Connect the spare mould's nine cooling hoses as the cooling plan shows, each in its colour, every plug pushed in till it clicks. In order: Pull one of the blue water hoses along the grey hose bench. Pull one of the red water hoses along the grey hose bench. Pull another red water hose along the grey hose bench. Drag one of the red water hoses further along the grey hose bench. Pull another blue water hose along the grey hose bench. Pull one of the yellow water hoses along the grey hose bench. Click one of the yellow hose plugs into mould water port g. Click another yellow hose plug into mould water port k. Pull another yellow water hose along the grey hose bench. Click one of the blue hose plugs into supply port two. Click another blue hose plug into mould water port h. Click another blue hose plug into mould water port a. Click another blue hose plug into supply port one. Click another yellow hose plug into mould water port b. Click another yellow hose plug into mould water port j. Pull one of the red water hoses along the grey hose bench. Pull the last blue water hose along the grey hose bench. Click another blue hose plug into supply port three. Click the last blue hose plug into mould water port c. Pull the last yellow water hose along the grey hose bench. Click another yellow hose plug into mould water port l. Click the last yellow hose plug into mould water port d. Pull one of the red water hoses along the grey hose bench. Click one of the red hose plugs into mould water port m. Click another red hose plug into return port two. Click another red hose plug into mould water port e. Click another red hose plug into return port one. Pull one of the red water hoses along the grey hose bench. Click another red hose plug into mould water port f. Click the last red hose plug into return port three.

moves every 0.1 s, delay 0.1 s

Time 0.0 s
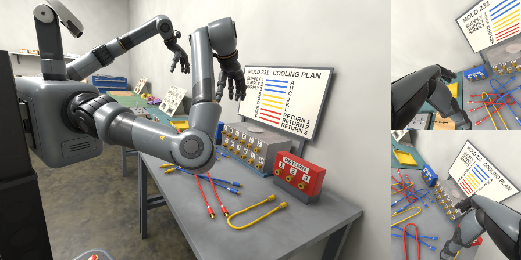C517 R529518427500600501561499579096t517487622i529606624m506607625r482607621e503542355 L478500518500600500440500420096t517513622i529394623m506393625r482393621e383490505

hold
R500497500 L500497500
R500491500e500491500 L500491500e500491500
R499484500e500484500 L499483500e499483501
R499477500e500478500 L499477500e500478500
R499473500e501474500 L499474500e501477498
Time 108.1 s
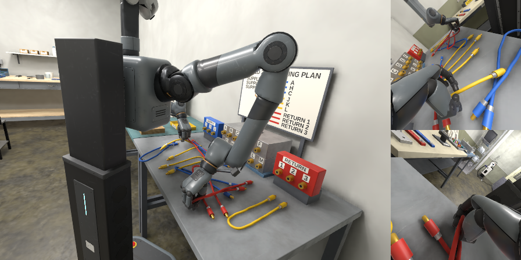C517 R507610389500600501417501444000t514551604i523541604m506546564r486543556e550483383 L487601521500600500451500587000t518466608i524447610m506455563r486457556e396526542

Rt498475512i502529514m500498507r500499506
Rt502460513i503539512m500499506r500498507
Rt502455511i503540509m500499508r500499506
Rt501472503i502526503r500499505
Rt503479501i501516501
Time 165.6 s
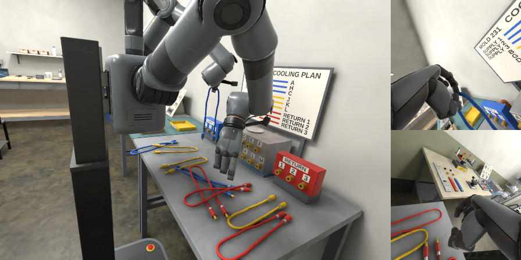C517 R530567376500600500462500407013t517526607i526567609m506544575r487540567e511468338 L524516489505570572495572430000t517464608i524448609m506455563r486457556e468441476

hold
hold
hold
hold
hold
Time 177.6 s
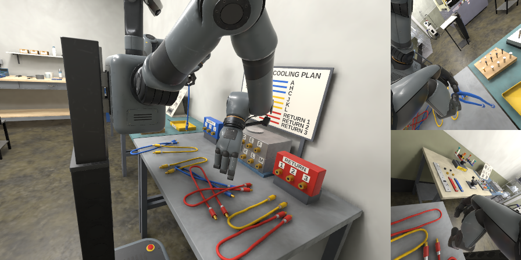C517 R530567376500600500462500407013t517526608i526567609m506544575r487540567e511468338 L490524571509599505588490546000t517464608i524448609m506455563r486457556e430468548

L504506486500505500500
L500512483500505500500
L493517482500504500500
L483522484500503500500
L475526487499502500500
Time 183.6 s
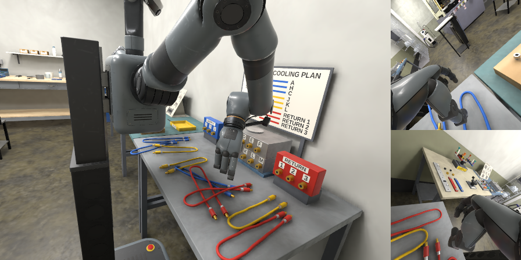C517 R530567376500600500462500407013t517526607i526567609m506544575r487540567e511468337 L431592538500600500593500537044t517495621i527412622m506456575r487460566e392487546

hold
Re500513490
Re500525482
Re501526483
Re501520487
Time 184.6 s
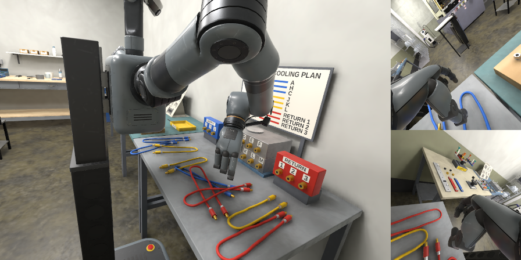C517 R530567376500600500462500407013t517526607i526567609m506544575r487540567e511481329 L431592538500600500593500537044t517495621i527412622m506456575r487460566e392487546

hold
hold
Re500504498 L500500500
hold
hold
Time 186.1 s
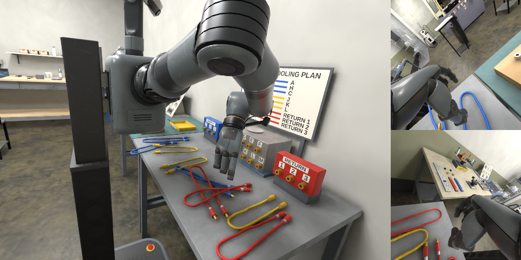C517 R530567376500600500462500407013t517526607i526567609m506544575r487540567e511485327 L431592538500600500593500537044t517495621i527412622m506456575r487460566e392487546

L504494499t500497496i500504495
R501501500 L509486499500501499500t500495493i500505493
R504502501500500501500 L518477499500504498500i500504493
R507502502 L527471500501508496500t500496493i500504493
R509503502499501502500 L531473502501512493500t500495494i500505494
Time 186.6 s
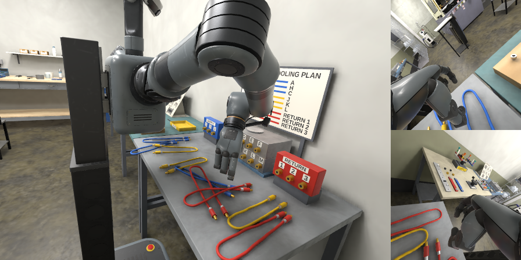C517 R531568377499600500462500407013t517526607i526567609m506544575r487540567e513485328 L437584538502600500594498533037t517490614i527418615m506456575r487460566e391486545

R510504504499500502500e513499508 L529480503500514491500t500497500i500502500
R509505513500494502500e522496514 L525486503500514491500t500491499i499508498m500500498r500500498
R508507523500486501500e531494522 L521489502500514492500t500498499i500502499m500500499r500500501
R506509528500482501500 L519491503499514491500t500494498i499506497m500500498r500500499
R505509530500482501500 L519492503498514490500t500503497i500496499m500500501r500500501
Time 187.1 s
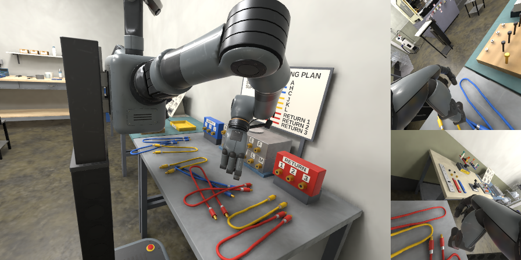C517 R535571384496600498475497403013t517526607i526567609m506544575r487540567e526484338 L451575540518598499598482508026t517483610i526425610m506456574r487460566e391485544

R505507529501483501500 L519492502498514490500
R504506528501483501500 L519492501498515490500r500500501
R503506527501483501500 L517492501497515490500
R503505527501484501500 L517492502496514489500
R503504527501485501500 L516493502496514489500
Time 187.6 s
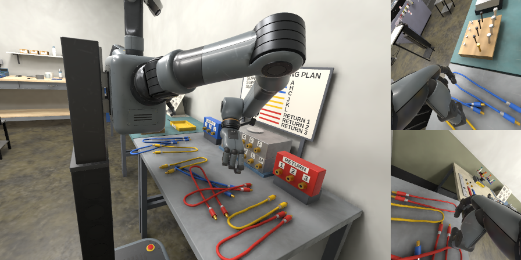C517 R536575400495600497508498400013t517526607i526567609m506544575r487540567e540484355 L462570541535593487591463482030t517485608i527422609m506456575r487460567e388485542

R502503527502485501500 L516494502496515490500
R502503527502485500500 L516493501495515490500
R501502527501485500500 L515493500494514490500
R501502527501485500500e510497528 L514493500494514490500
R500501527502485500500e507493528 L514493501493514490500
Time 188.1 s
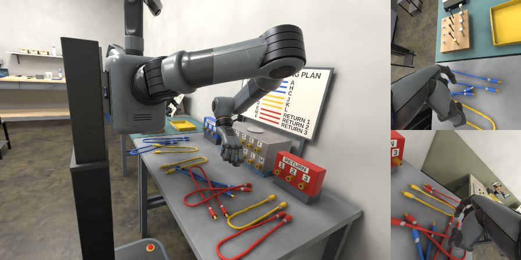C517 R537576415494600497536499407013t517526607i526567609m506544575r487540567e546484370 L471566541546583468574444463030t517485608i527422609m506456575r487460567e385485540

R499500527501485501500e506494527 L514493500493514491500
R499501527501485501500 L514493499493514491500
R500501527502485500500 L514493498492515492500
R499500528502484500500 L514492499492515492500
R498500529501483500500 L513492498491514492500
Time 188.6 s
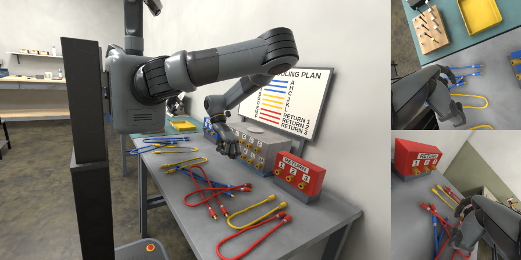C517 R536577430494600498562502421013t517526607i526567609m506544575r487540567e548483384 L479562541546569444552428454030t517485608i527422609m506456575r487460567e386485541

R497501530501483499500 L513491497491514493500
R496501531502483499500 L513491497492514493500
R496501530502482500500 L513491496492514493500
R496501529502482500500 L511491495492512495500
R496502528502482499500 L509491495494510496500
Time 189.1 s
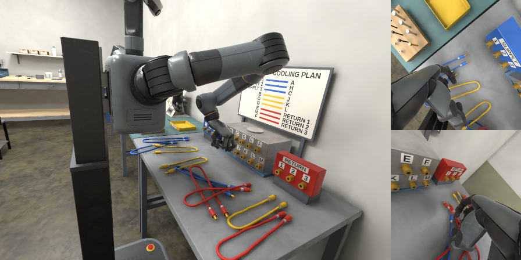C517 R533577447495600498585503447013t517526607i526567609m506544575r487540567e548483397 L486557539537552423528415456030t517485608i527422609m506456575r487460567e392485545

R495503527501482499500 L504494495496506497500
R494504526501481500500 L499497495499503498500
R494505525502481500500 L496498495
R495506523502482499500e497498515 L496498494501500499500
R495507522501482499500 L496498494501500499500
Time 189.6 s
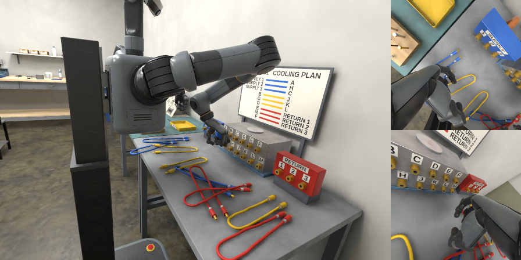C517 R529580462497600499598503480013t517526607i526567609m506544575r487540567e546483407 L487554536532548418521412457030t517485608i527422609m506456575r487460567e392485545

R495509521501482499500 L496499495501500499500
R495510520501482499500 L496499495
R495511519501482500500 L496499496501500499500
R496513517501482500500 L496499496
R496514515502482499500 L497498495
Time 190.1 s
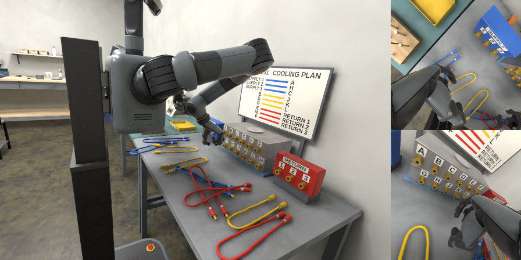C517 R526585473499600499599502514013t517526607i526567609m506544575r487540567e545485414 L485553533533549419520413455030t517485608i527422609m506456575r487460567e389485543

R497515515502481499500 L497498496501500500500
R497517514501482500500 L497499497
R498517513500483500500 L498499497
R498516511500484500500 L499500498500501499500
R500512508501488500500
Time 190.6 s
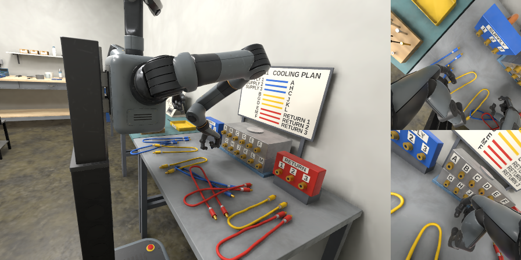C517 R524594481500600499588500547013t517526607i526567609m506544575r487540567e545489417 L484553531533550420519413454030t517485608i527422609m506456575r487460567e387485541

R500508505501492500500 L500500499500500500500
hold
hold
R500500500500500500500
hold
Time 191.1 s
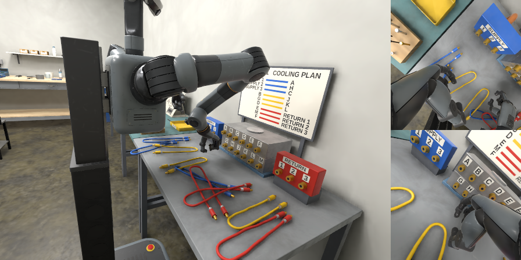C517 R524597483500600500583500556013t517526607i526567609m506544575r487540567e545490417 L484553531533550420519413454030t517485608i527422609m506456575r487460567e387485541

R500501500
R498505502
R497511504
R495518507
R494522508
R496521506
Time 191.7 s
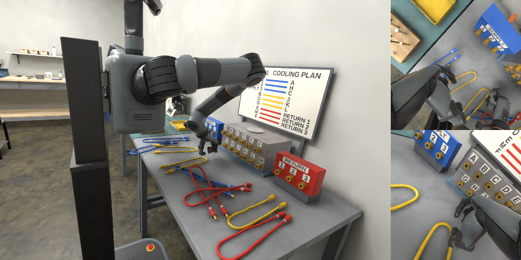C517 R522605486500600500583500556013t517526607i526567609m506544575r487540567e543496422 L484553531533550420519413454030t517485608i527422609m506456575r487460567e387485541

R499517503
R500513500
R499510499
R500506500
R500502500
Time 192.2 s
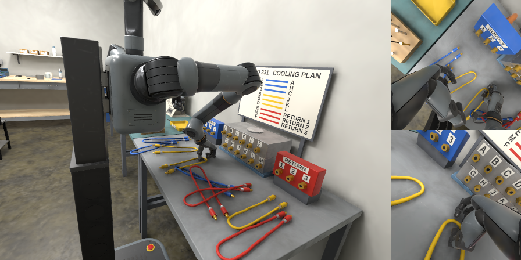C517 R521611486500600500583500556013t517526607i526566609m506544575r487540567e543502424 L484553531533550420519413454030t517485608i527422609m506456575r487460567e387485541

hold
hold
Rt500501500i500499500
Rt500505500i500495500
hold
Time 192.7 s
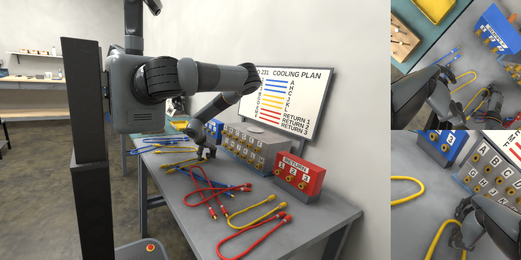C517 R521611486500600500583500556011t517527607i526565608m506544575r487540567e543502424 L484553531533550420519413454030t517485608i527422609m506456575r487460567e387485541

Ri500496500
Ri500496500
Ri500496501
Rt500501501i500496501
Rt500502501i500496501
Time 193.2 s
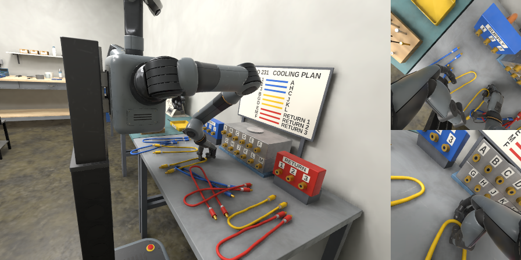C517 R521611487500600500583500556003t517531607i525558609m506544575r487540567e543502424 L484553531533550420519413454030t517485608i527422609m506456575r487460567e387485541

Rt500503500i500495500
Rt500504500i500495500
Rt500504500i500495500
Rt500504500i500495500
Rt500499500i500499500
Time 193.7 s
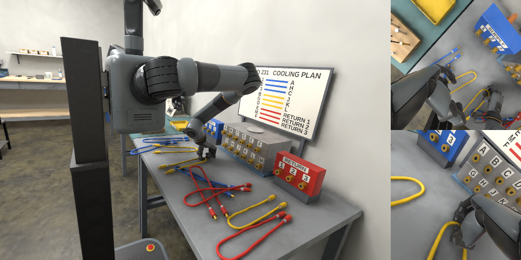C517 R521611487500600500583500556000t517534608i524553610m506544575r487540567e543501424 L484553531533550420519413454030t517485608i527422609m506456575r487460567e387485541

Rt501507497i500493496m500500498r500500498
Rt502515493i499486491m500500497r500500497
Rt503522489i498481486
Rm500500497r500500497
Rm500500497r500500497
Rm500500497r500500497
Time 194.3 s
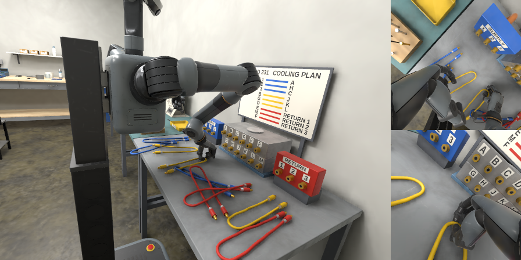C517 R521611487500600500583500556000t518534607i524553609m506544571r487540563e543502424 L484553531533550420519413454030t517485608i527422609m506456575r487460567e387485541

Rm500500497r500500497
Rm500500497r500500497
Rm500500497
Rm500500497r500501497
R501500499m500500497
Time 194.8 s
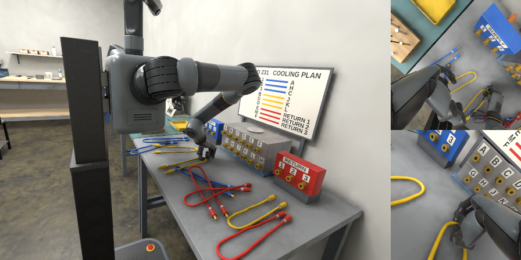C517 R521611487500600500583500556000t518534607i524553609m506544566r487540559e543502424 L484553531533550420519413454030t517485608i527422609m506456575r487460567e387485541

R501497499m500500497 L500500500
R500491499m500501498r500501499
R500484500499500501500t503521488
R499478499r500502499
R497473498499500502500
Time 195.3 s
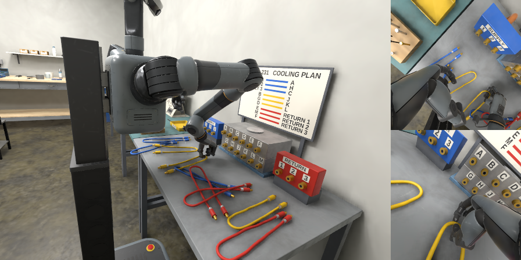C517 R521605486499600499583501556000t518534608i524553609m506545563r486542557e543496422 L484553531533550420519413454030t517485608i527422609m506456575r487460567e387485541

R496468496
R495463494499500501500
R494461493499500502500
R494459493499500502500
R494458493499500502500
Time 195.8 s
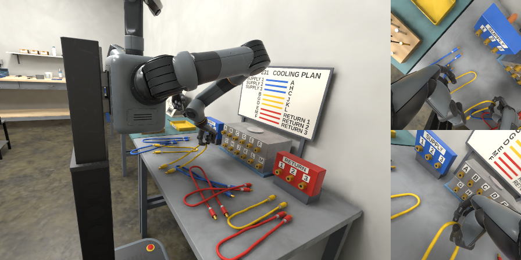C517 R518585483496600498583504556000t518534608i524553609m506545563r486543556e544482414 L484553531533549420519413454030t517485608i527422609m506456575r487460567e387485541

R493458493499500502500
R493459493
R493459493499500501500
R492459493498500502500
R491459493
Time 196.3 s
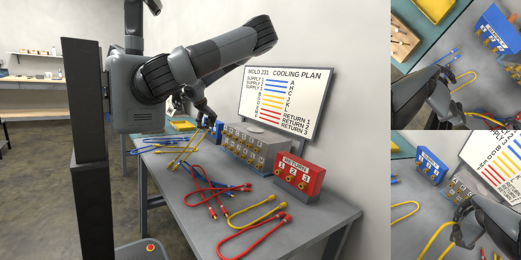C517 R514562478494600496583507556000t518534608i524553609m506545563r486543556e541469402 L484553531533549420519413454030t517485608i527422609m506456575r487460567e387485541

R490459494499500501500
R490459494e490481481
R489459494499500501500e489482481
R490461494e491486482
R491465495e492489485
